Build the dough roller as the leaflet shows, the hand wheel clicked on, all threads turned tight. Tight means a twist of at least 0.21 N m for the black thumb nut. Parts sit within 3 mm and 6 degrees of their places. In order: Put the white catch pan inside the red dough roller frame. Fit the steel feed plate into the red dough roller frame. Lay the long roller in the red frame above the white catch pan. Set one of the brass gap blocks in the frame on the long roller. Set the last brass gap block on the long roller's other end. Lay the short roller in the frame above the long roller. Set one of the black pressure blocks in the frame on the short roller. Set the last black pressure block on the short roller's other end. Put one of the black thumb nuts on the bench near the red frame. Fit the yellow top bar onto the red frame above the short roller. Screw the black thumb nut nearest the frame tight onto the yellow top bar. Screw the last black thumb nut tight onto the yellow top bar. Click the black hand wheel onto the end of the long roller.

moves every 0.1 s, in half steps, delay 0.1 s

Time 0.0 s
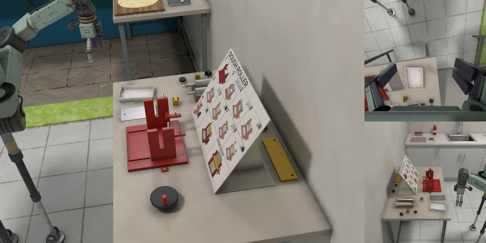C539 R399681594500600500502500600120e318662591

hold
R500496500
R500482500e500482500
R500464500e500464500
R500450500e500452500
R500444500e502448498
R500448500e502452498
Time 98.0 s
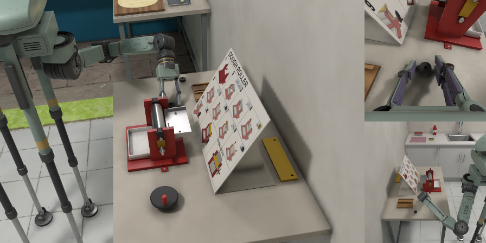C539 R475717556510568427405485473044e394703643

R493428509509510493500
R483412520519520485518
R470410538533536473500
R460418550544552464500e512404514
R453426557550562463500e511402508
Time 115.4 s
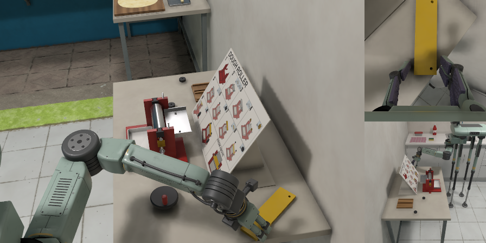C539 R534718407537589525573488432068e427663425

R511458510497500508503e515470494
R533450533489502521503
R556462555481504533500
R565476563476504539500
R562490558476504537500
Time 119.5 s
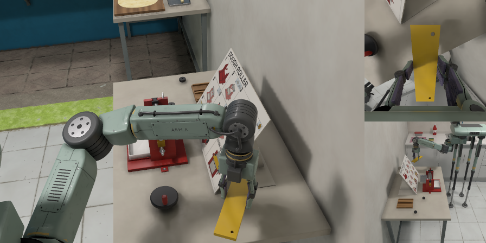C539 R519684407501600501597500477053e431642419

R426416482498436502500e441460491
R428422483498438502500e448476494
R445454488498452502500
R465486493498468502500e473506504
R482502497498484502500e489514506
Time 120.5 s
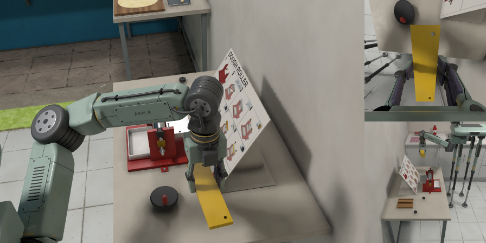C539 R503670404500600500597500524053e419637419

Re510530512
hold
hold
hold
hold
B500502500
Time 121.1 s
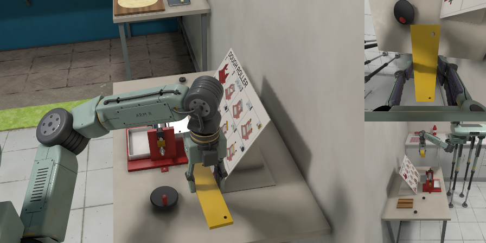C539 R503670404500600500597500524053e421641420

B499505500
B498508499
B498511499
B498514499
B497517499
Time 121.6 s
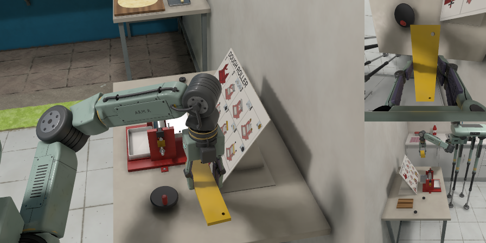C539 R502670408500600500597500524053e419641424

B497520498
B496523498
B496525498
B495528498
B495530498
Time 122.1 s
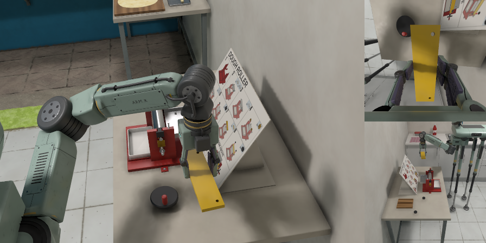C539 R499670418500600500597500523053e416641435

B494533497
B494535497
B494537497
B493540497
B493541497
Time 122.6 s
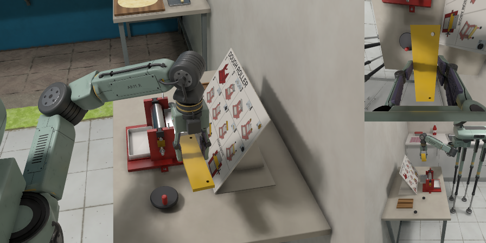C539 R495670433500600500597500522053e413641449

B493542497
B493544497
B492545496
B492547496
B492547496
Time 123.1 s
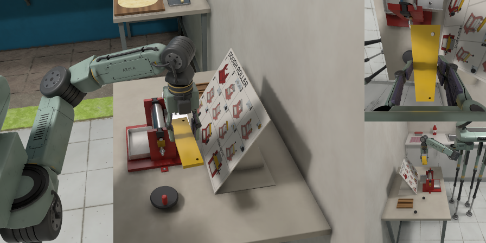C539 R489670453500600500598500521053e408641469

B492547497
B492547497
B492548496
B492549496
B492549496
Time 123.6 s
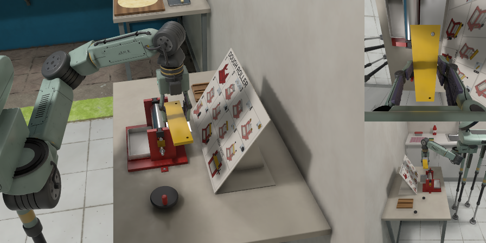C539 R483670477500600500598500520053e401641497

B492549496
B492547496
B492546496
B492545497
R500498500 B492545497
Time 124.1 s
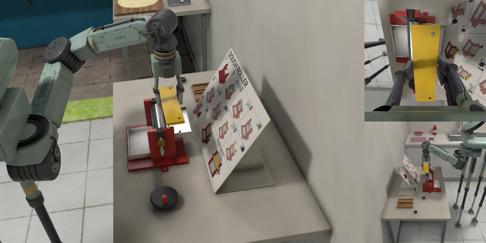C539 R477670498500600500598500518053e396641519

B492545497
B493542497
B493540497
B493539496
B494537497
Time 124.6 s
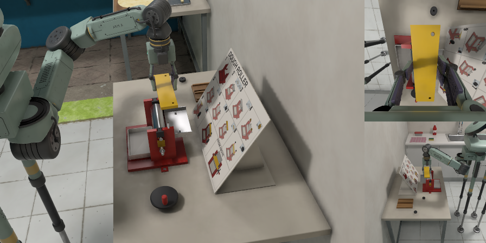C539 R473670518500600500598500517053e391641540

B494535497
B495533498
B495530498
B495527498
B496525498
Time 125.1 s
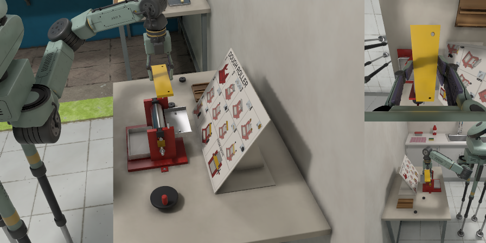C539 R469670533500600500599500517053e388641556

B496522498
B497519498
B497516498
B498514499
B498511500
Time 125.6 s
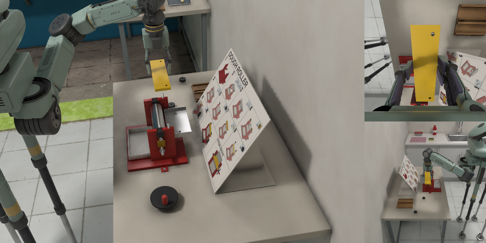C539 R468670541500600500599500516053e386641564

B499508500
hold
hold
hold
hold
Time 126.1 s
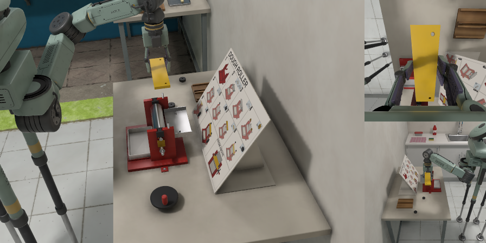C539 R467670543500600500599500516053e386641566

hold
R500484486
R501472468
R504478434e522476487
R507496404e530478486
R507508388500502500500e537478483
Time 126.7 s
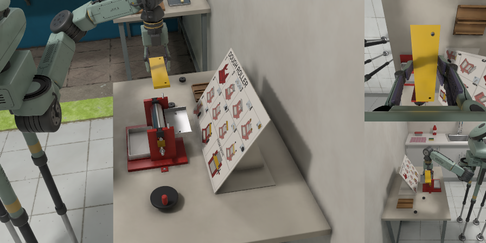C539 R468667534500600500599500516053e390637564

R508512384e543480482
R507522388e545484483
R505530400e545490485
R502540432e530502492
R501542466e514512502
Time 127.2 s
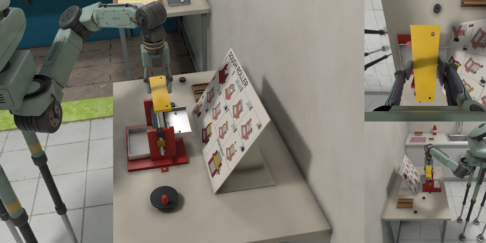C539 R469672507500600501599500515053e401633560

R501526494e501514506
R500510500e499508504
Re498502502
hold
hold
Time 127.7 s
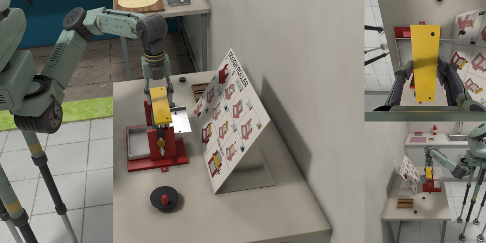C539 R470677505500600500599500515053e401635561

R502502500
R502506500
R502508500
R500508500
R500508500
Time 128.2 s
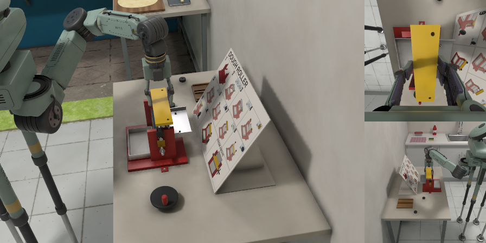C539 R470679505500600500599500515053e402636561

R500508500
R500508500
R500510500
R500510500
R500510500
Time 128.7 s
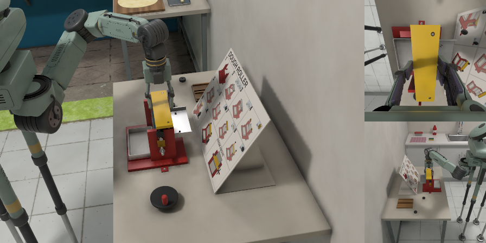C539 R470682505500600500599500515053e402637562

R500508500
R500508500
R500508500
R500506500e496498501
R500504500
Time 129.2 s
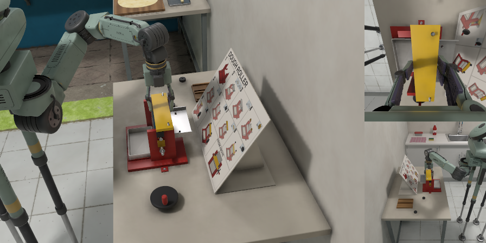C539 R470684505500600500599500515053e402638562

hold
hold
R500498500500500500500
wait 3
R500500500500500500510
R500500500500500500508
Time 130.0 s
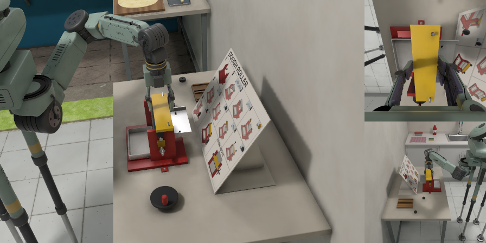C539 R470685505500600501599500515055e402638562

hold
hold
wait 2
R500480500
R503460505498494500484
R518448527498474500500e491472491
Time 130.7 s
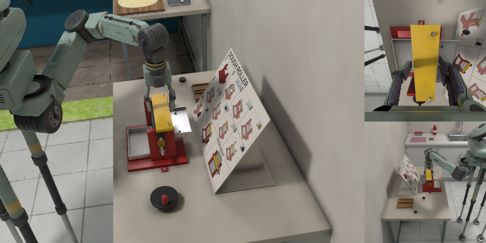C539 R470682505500600501599500515062e402637561

R534452556500448500500e488466488
R547472578500426500500e497490495
R551496589500414500500e501510504
R546514594500406500500e497508504
R535522588502404498500e490494500
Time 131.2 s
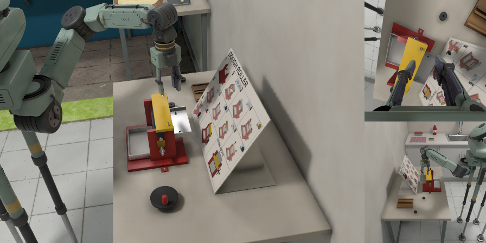C539 R480675522500600499576501565046e401634561

R522532580502406498500e490516511
R514542577502404498500e489526517
R503554571500406500500e479522515
R494560568500404500500e468508511
R481566560500406498500e464532521
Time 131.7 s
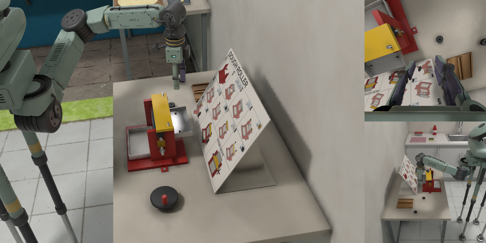C539 R484685542500600500501500600046e396638563

R471576556502406498500e460544526
R464586547500412500500e456542524
R462586539500422500500e455526515
R470574524500444500500e468522511
R486552512500470500500e483516507
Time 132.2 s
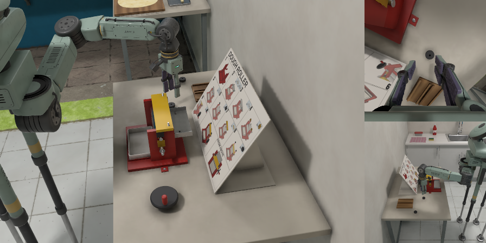C539 R476706554500600500432500573046e386647569

R495526503
R498510502
hold
hold
R502520500
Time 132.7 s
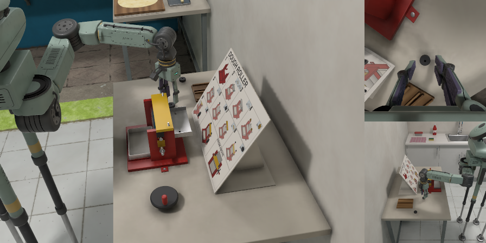C539 R475711555500600500426500568046e385648569

R502540500
R500542500
R500530500
R500514500
hold
